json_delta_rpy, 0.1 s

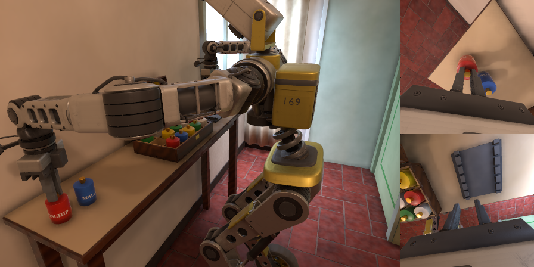R 345 -302 143, 0 0 -100, -1 -100 0, 34. L 414 504 76, 0 0 -100, 49 -87 0, 15. Base. Camera -134 808 436, 41 -83 -39, -90 -43 -3

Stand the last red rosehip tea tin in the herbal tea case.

{"left": {"position": {"x": -0.1, "y": -2.0, "z": 13.5}, "grip": 0.00}}
